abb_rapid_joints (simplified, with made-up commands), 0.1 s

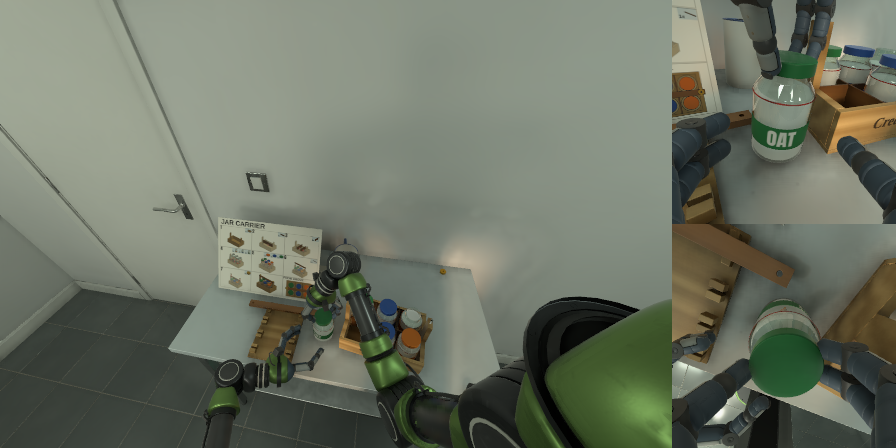R joints -3 11 105 43 -109 109, 508 -127 133, -1 0 -100, 2 -100 0, 49, tips 0 -32 144, 12 33 146, -12 34 146. L joints -10 -3 83 81 -89 -3, 470 -62 82, 49 -85 -21, -87 -50 0, 85, tips 0 52 145, 12 -51 147, -12 -50 146. Torso joints 704. Base. Head -20 41. Camera 113 -29 878, 71 -26 -66, -34 -94 0
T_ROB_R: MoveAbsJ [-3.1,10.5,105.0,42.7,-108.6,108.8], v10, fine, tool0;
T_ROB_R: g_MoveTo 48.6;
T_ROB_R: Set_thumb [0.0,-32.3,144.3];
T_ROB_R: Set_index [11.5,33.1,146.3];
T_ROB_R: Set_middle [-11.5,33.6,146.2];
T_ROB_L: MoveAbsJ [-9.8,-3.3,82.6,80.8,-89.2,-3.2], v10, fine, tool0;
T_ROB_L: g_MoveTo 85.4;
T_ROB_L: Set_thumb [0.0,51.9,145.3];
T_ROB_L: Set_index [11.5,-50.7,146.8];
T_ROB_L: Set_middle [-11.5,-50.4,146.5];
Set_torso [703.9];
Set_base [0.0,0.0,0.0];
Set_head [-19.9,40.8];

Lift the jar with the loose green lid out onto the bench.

T_ROB_R: MoveAbsJ [-3.0,10.0,104.2,42.3,-107.5,107.7], v80, fine, tool0;
T_ROB_R: g_MoveTo 33.6;
T_ROB_R: Set_thumb [0.0,0.4,131.9];
T_ROB_R: Set_index [11.5,5.4,138.4];
T_ROB_R: Set_middle [-11.5,4.6,138.0];
T_ROB_L: MoveAbsJ [-9.7,-3.3,82.5,80.9,-89.2,-3.2], v10, fine, tool0;
T_ROB_L: g_MoveTo 85.7;
T_ROB_L: Set_thumb [0.0,52.2,145.3];
T_ROB_L: Set_index [11.5,-51.4,146.8];
T_ROB_L: Set_middle [-11.5,-50.6,146.4];
